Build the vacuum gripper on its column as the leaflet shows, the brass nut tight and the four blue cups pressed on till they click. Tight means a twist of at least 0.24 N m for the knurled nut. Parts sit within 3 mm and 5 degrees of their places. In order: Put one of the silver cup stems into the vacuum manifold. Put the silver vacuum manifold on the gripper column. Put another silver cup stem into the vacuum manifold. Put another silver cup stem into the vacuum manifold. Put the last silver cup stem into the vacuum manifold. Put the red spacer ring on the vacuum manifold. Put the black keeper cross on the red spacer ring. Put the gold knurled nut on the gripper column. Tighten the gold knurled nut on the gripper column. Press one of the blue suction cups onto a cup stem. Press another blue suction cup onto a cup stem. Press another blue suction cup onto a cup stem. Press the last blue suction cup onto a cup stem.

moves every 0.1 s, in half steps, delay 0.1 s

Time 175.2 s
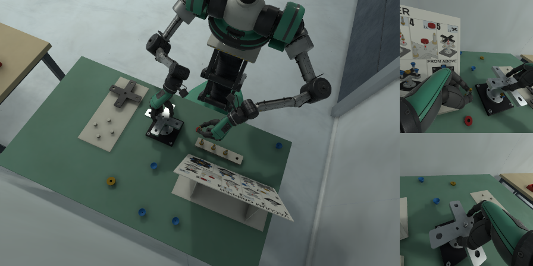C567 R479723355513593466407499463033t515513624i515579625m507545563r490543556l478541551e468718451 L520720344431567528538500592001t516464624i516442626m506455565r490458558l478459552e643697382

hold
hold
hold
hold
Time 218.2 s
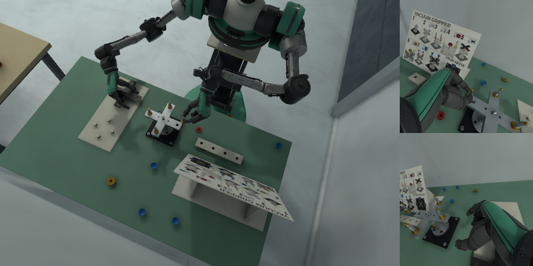C567 R443721376571564471462500408046t515505624i515589625m506544574r490540566l479539559e456722481 L500709351429566477466497594001t515466624i516445625m506455565r490458558l478459553e609686374

L483516501
L494506501t501494499i501505499l501500500
Lm500501501r500501501l501501501
Lt501495499m500501502r500501502l501501502
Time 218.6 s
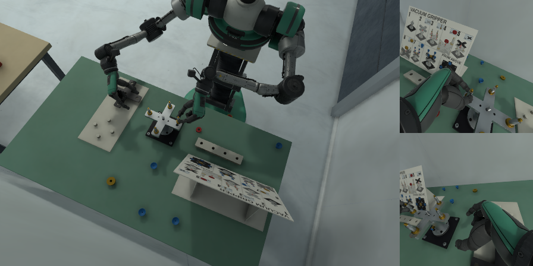C567 R443721376571564471462500408046t515505624i515589625m506544574r490540566l479539559e456722481 L497711351429566477467496594001t515466625i517444626m506455565r490458558l478459553e607687374

Li500506498
Lr500500502
hold
hold
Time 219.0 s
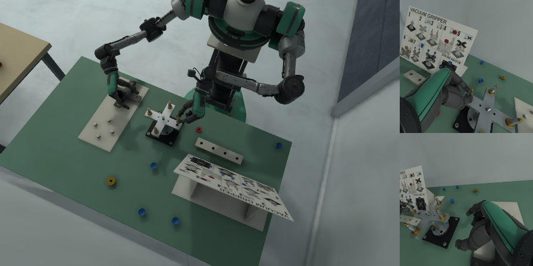C567 R443721376571564471462500408046t515505624i515589625m506544574r490540566l479539559e456722481 L497711351429566477467496594001t515466625i516444626m506456567r490458560l479460554e607687374

L499500497
L496502495
L492504495
L492504495
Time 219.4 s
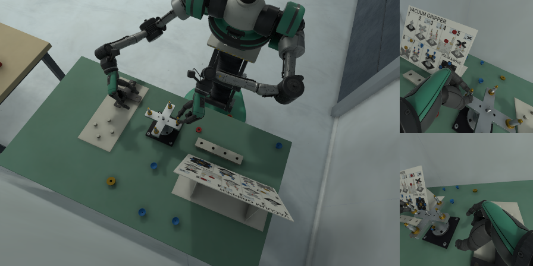C567 R443721376571564471462500408046t515505624i515589625m506544574r490540566l479539559e456722481 L497712350429566477467496594001t515466625i516444626m506456567r490458560l479460554e606687375

L493506496
L497508498
L498510499
L500510500
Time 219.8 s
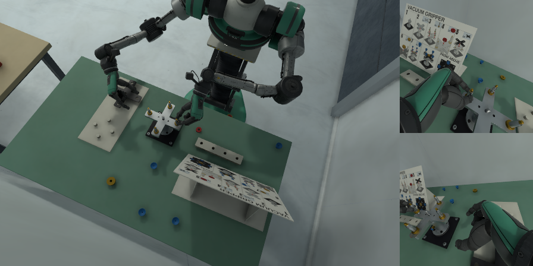C567 R443721376571564471462500408046t515505624i515589625m506544574r490540566l479539559e456722481 L496714349429566477467496594001t515466625i516444626m506456567r490458560l479460554e605688375

L500510500
L502510501
L502508501e500496500
hold
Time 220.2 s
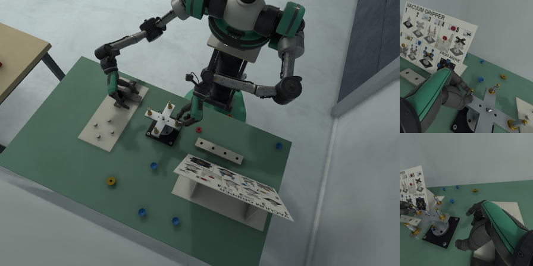C567 R443721376571564471462500408046t515505624i515589625m506544574r490540566l479539559e456722481 L496716349429566477467496594001t515466625i516444626m506456567r490458560l479460554e606689375

hold
hold
hold
L498502499t500497499i501502499
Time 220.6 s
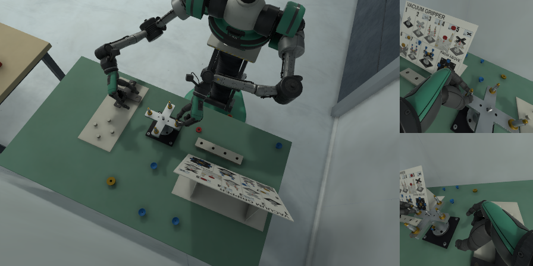C567 R443721376571564471462500408046t515505624i515589625m506544574r490540566l479539559e456722481 L496716350429566477467496594001t515466625i516444626m506456567r490458560l479460554e606688375

Lt499500500i500499500
L499502502t500501500
Lt500502500i499498500
Lt500502500i499498500
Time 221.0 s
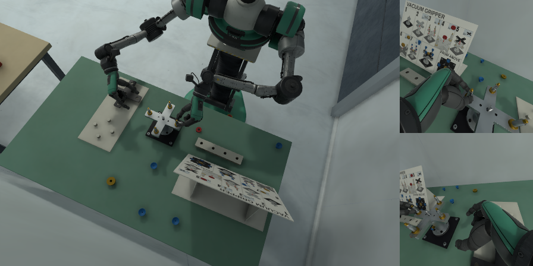C567 R443721376571564471462500408046t515505624i515589625m506544574r490540566l479539559e456722481 L496716350429566477467496594003t515468625i516443626m506456567r490458560l479460554e606689375

L500500500t500503500i499497500
Lt500507500i499491500m500500502r500500502l500500502
Lt500505500m500501504
Lt500502500r500500502l500500503
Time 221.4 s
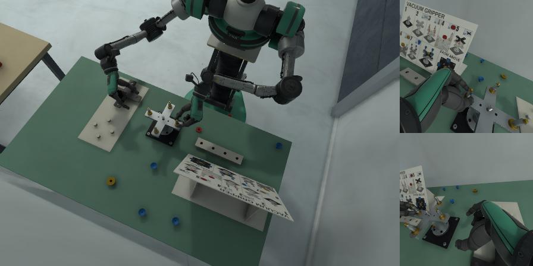C567 R443721376571564471462500408046t515505624i515589625m506544574r490540566l479539559e456722481 L495716350429566477467496594013t515474625i515435626m506456569r490458562l478460556e605689375

Lm500501503r500500502
Li500498500m500500502
Lt500507501i500491501
Lt499520502i499478502m500500501r500501501
Lt500531500i500468499m500500501l500501501
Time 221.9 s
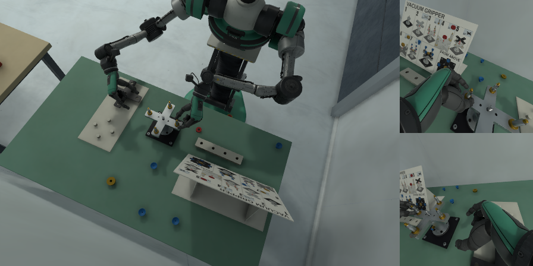C567 R443721376571564471462500408046t515505624i515589625m506544574r490540566l479539559e456722481 L496716350429566477467496594020t515477626i515427627m506457573r490458564l478460558e606689375

Lt501531497i501472496m500499502r500500501
Lt501520496i501484496r500500502
Ll501500501
Lr500501501
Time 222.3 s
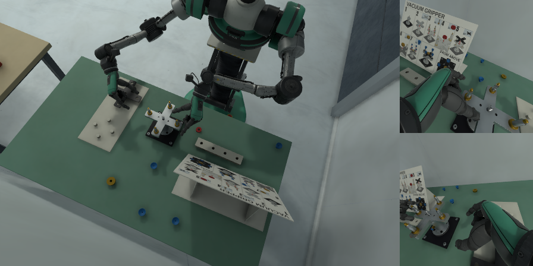C567 R443721376571564471462500408046t515505624i515589625m506544574r490540566l479539559e456722481 L496716350429566477467496594069t515511624i515397625m506456574r490459565l478461559e606689375

hold
hold
L510476504501504494500t500496501i500504501
L520454506501510487500t500490501i500510501
L529452506502516478500t500486501i500512500
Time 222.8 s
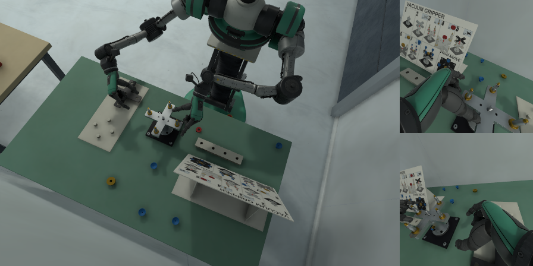C567 R443721376571564471462500408046t515505624i515589625m506544574r490540566l479539559e456722481 L497713350430568479468497595067t515510624i515400626m506456575r490460566l479461559e607686374

L535476508503518473500t500488499
L545516511502520471500t500489493i500509490
L556552512502520471500t500488485i500512482e549496497
L561578512503518473500t501490484i501511484e552508500
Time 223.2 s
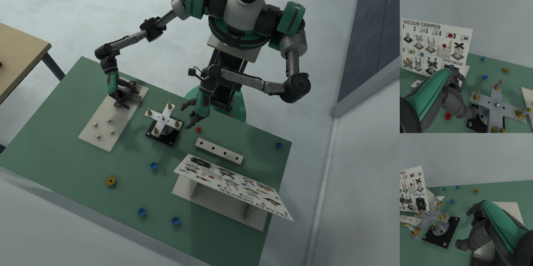C567 R443721376571564471462500408046t515505624i515589625m506544574r490540566l479539559e456722481 L505713352442581488481501598041t516492620i515416620m506456575r490460566l479461559e614683374

L558588513502516478500t501491489i501504492e550518503
L554596512502516478500t500495495i501503498e542524505
L545594511503518476500e530520505
L530578509504518474500t500498499m500500499
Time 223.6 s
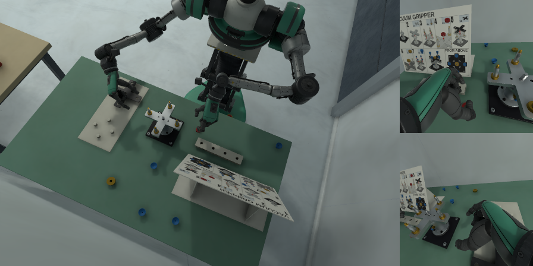C567 R443721376571564471462500408046t515505624i515589625m506544574r490540566l479539559e456722481 L518732355456590495493502600027t516482606i516424607m506456575r490460566l479461559e623687374

L514556504503516476500t500496499i500503499m500500497r500500497l500500498
L501544503502512482500t500500501i500501500m500501500r500499500l500501500
L494540501500508488500t500501501r500500501l500500501
L496524500500504493500
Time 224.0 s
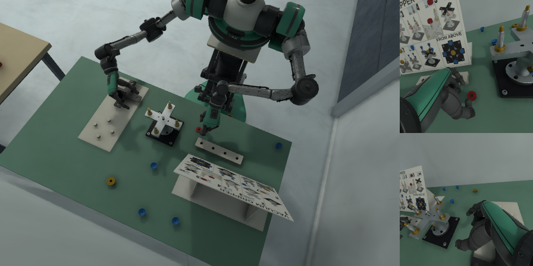C567 R443721376571564471462500408046t515505624i515589625m506544574r490540566l479539559e456722481 L521744356469595501503500600023t516480606i517426607m506457573r490460565l479461559e621689374

hold
Lm500499500
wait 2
L499502502
L496506500
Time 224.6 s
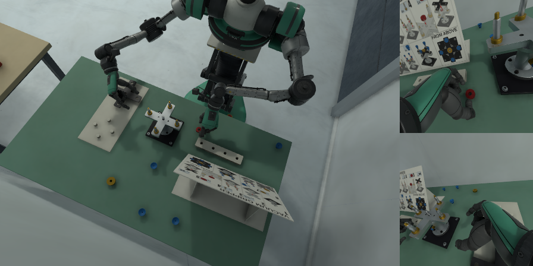C567 R443721376571564471462500408046t515505624i515589625m506544574r490540566l479539559e456722481 L520746356471596501504500600025t516481607i517426607m506456574r490460566l478461560e620689374

L496508500
L496510500
L497512501
L499512502
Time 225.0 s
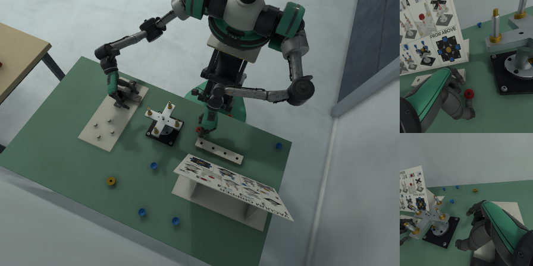C567 R443721376571564471462500408046t515505624i515589625m506544574r490540566l479539559e456722481 L519748356472596501504500600025t516481607i517426607m506456574r490460566l478461560e619691375

L500510500
L500510500
L500510500
L500500500
